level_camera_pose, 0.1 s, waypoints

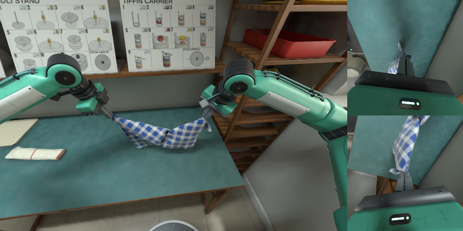R 133 336 373, -17 93 31, -70 -34 63, 2. L -264 336 374, 14 97 22, -1 -22 98, 2. Base. Head 0 42. Camera 1401, 0 67 74, 100 0 0
R533584343483593531430466563002 L434584344514597522499478598002 B500500500 E500500

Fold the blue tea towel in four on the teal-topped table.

R533584343483593531431466563000 L434584343513597522499478598000 E497500
